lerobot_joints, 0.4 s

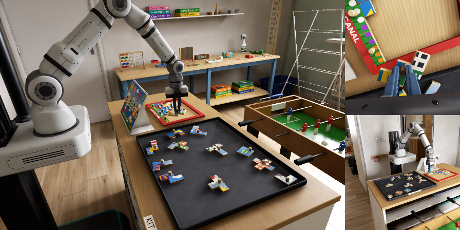R joints -11 44 99 0 37 -66, 607 105 84, 0 0 -100, 97 -22 0, 10. Torso joints 552. Base. Camera 235 -861 536, 30 85 -42, 93 -36 -5
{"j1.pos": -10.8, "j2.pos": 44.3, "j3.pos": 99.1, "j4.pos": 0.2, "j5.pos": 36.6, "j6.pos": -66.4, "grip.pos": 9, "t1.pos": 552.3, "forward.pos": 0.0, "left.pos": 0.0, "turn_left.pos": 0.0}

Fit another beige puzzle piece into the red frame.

{"j1.pos": -20.6, "j2.pos": 48.0, "j3.pos": 93.7, "j4.pos": 0.9, "j5.pos": 38.6, "j6.pos": -90.0, "grip.pos": 0, "t1.pos": 552.3, "forward.pos": 0.0, "left.pos": 0.0, "turn_left.pos": 0.0}
